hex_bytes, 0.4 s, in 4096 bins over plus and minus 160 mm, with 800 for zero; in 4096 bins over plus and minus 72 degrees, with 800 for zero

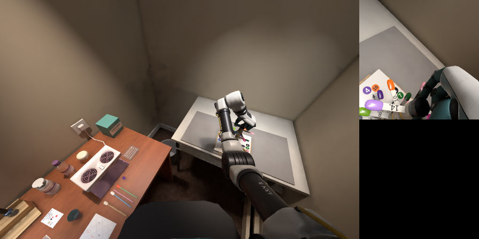R 374 547 462, 0 100 0, 96 0 -29, 17, tips 16 24 107, 17 68 108, 7 45 63, -10 43 55, -22 42 51. Base. Camera 1516, 0 72 70, 100 0 0

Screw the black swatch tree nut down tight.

8068198028057FC35AD6680280F80080480D8018007EF8597FE7DF87380A7E0836800800800
